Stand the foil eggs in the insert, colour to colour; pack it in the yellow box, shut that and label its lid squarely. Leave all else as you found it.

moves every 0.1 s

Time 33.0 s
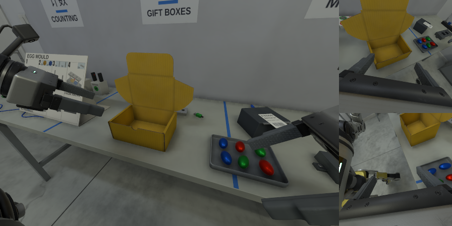C531 R533543280430568523540510591110e614557238 L454535322566558548560498420110e384564274 E526531

hold
E491502
E467507
E434513
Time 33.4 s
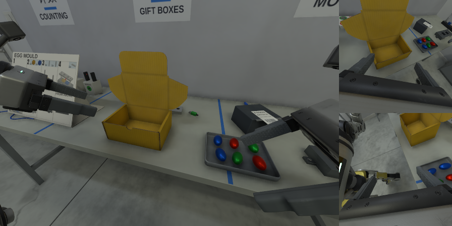C532 R531543281429568520536510593110e613557243 L450535320564558550563498422110e383564269 E524531

E401520
E376525
E364528
E368527
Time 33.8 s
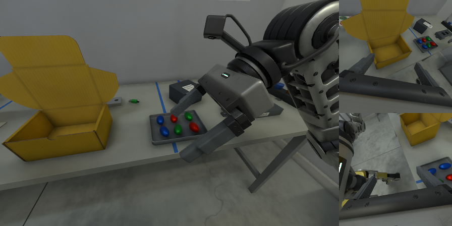C538 R499541291429568480483510598110e589554301 L410533282529558576594498466110e378561203 E493538

E386523
E417516
hold
hold
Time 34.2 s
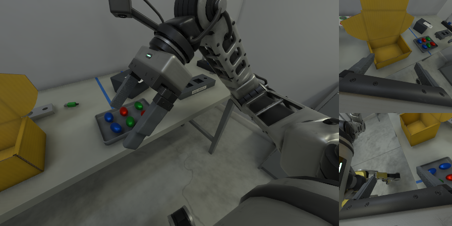C542 R478539288440568457450510586110e559553328 L397531248501558582600498500110e394560164 E473542

hold
hold
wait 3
R500499500 L500499500
R500496500e500496500 L500496500e500496500
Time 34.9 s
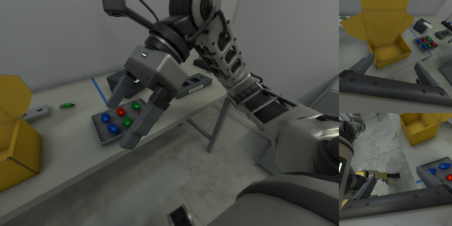C542 R477539287441568457449510585110e558553329 L397531247500558582600498501110e395560163 E472542

R500492500e500492500 L500492500e500492500
R500487500e500487500 L500487500e501487500
R500483500e500483500 L500483500e501483500
R500479500e500479500 L500479500e500479500
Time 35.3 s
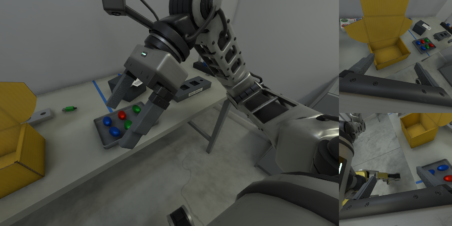C542 R477539287441568457449510586110e558553329 L397531247500558582600498501110e395560163 E472542

R500475500e499476501 L500475500e498476501
R500473500e498474501 L500472500e496473501
R500476500e499477501 L500476500e498476501
R500479500e500479500 L500479500e500479500
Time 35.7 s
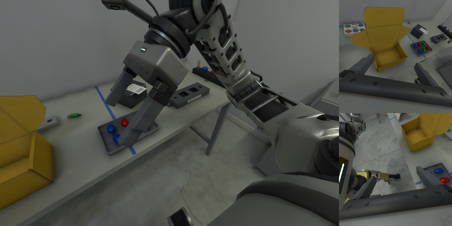C542 R477537287441568457449510585110e557550329 L397529247500558582600498501110e394557163 E472542

R500479500e500479500 L500480500e501480500
R500479500e500479500 L500479500e500479500
R500480500e500480500 L500480500e500480500
R500481500e500481500 L500481500e501481500
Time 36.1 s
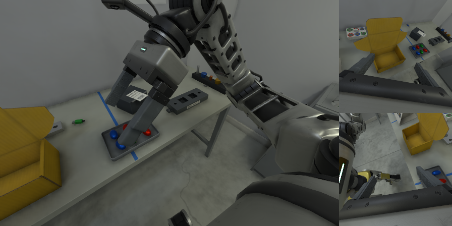C542 R477537287441568457449510585110e557551329 L397529247500558582600498501110e394558163 E472542

R500480500e500480500 L500480500e501480500
R500478500e500478500 L500478500e500478500
R500478500e500477500 L500477500e500478500
R500478500e500478500 L500478500e500478500
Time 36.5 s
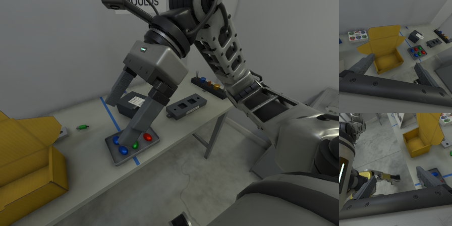C542 R477537287441568457449510585110e557550329 L397530247500558582600498501110e394557163 E472542

R500480500e501479500 L500480500e501480499
R500480500e500480500 L500480500e501480500
R500478500e500478500 L500478500e500478500
R500478500e500478500 L500479500e500478500
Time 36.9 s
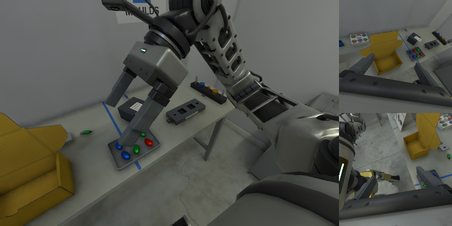C542 R477538287441568457449510585110e557550329 L397530247500558582600498501110e394557163 E472542

R500479500e500479500 L500479500e500479500
R500480500e500480500 L500480500e500480500
R500480500e500480500 L500480500e500480500
R500480500e500480500 L500480500e500480500
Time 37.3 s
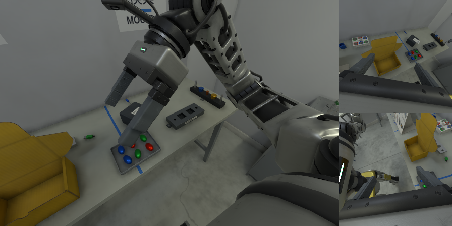C542 R477537287441568457449510585110e557551329 L397530247500558582600498501110e394558163 E472542

R500480500e500480500 L500480500e500480500
R500483500e501482499 L500483500e502482500
R500487500e503485498 L500487500e504486498
R500492500e502490499 L500492500e503491499
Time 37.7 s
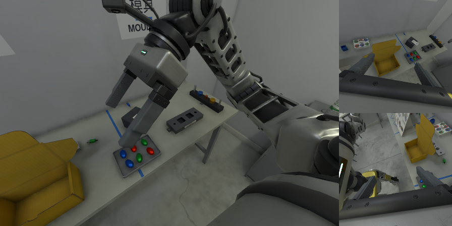C542 R477538287441568457449510586110e558551329 L397530247500558582600498502110e395559163 E472542

Le501496500
R500499500 L500499500
hold
hold
Re506493501
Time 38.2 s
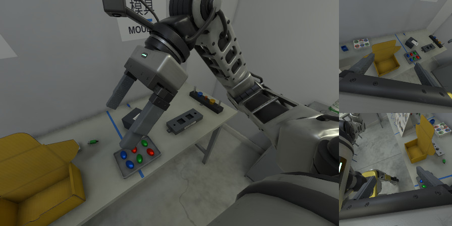C542 R477539287441568457449510586110e558553329 L397531247500558582600498501110e395560163 E472542

Re517481502
Re525473502
Re524469500
Re522468498
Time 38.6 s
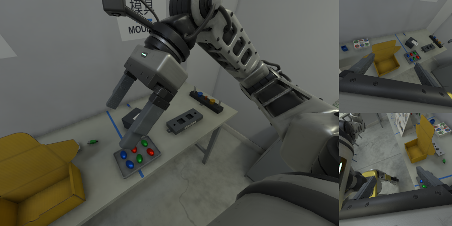C542 R477539287441568457449510586110e566542329 L397531247500558582600498501110e395560163 E472542

Re520470497
Re517472497
Re514473495 Le499500501
Re513473494
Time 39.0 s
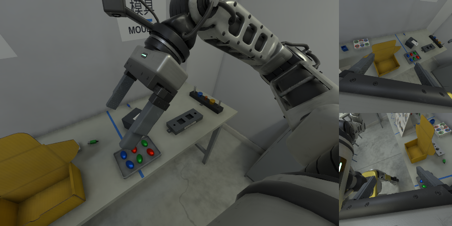C542 R477539287441568457449510586110e574530327 L397531247500558582600498501110e395560163 E472542

Re511473493
Re510475493
Re508477493
Re506479493
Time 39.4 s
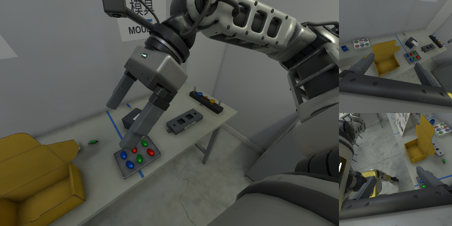C542 R477539287441568457449510586110e578520324 L397532247500558582600498502110e395560163 E472542

hold
hold
hold
B498500502
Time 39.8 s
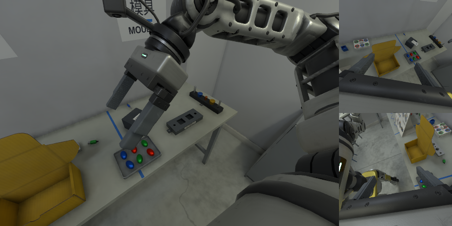C542 R477539287441568457449510586110e579517323 L397532247500558582600498502110e395560163 E472542

B490500510
B478500522
B466499535
B456498546
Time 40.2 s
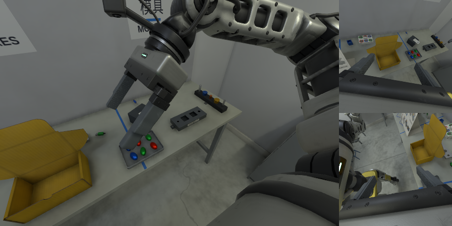C542 R477539287441568456449511585110e580517324 L397532247500558582600498501110e393560167 E472542

R500500499 L500499498 B447497554
R500500499 B441497561
B436496565
B435496568
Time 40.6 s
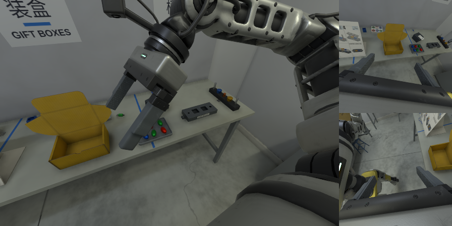C542 R477539287441568456449511585110e580517325 L397532247500558582600498501110e392560169 E472542

B435496567
L501500500 B438496564
B443497559
B451497552
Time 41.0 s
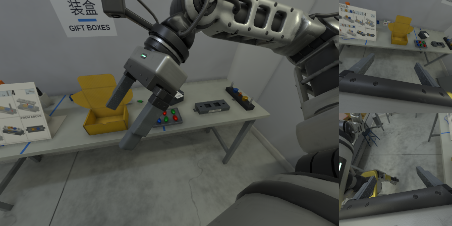C542 R477539287441568457449510586110e580517325 L397532247500558582600498502110e393561168 E472542

L500500502 B460498542
B470499531
B481500519
L499501503 B494500509
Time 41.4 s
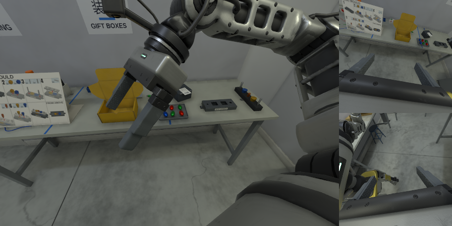C542 R477539287441568457449510586110e579517324 L397531247500557582600498502110e395561164 E472542

R500501502 B507500508
R500501503 B519500517
B531501531
L499500500 B542502543
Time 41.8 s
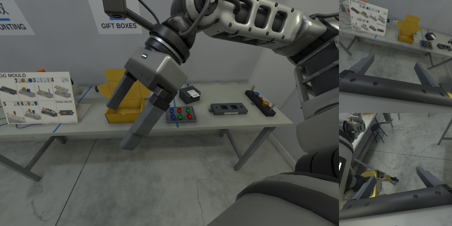C542 R477539287441568457449510586110e582517320 L397531247500558582600498502110e395560163 E472542

R498500501 B551503552
B557503559
L499501500 B562503564
B565504567
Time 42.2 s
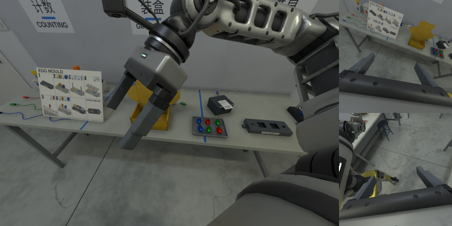C542 R477539287441568457449510586110e583517318 L397532247500558582600498502110e395560162 E472542

B565504567
B562504564
B557504559
B550503552
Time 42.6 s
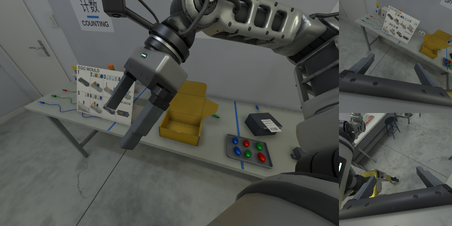C542 R477539287441568456449511585110e582517319 L397532247500558582600498502110e396561162 E472542

B541502543
B530501531
L501499499 B518500519
L501499499 B508500507
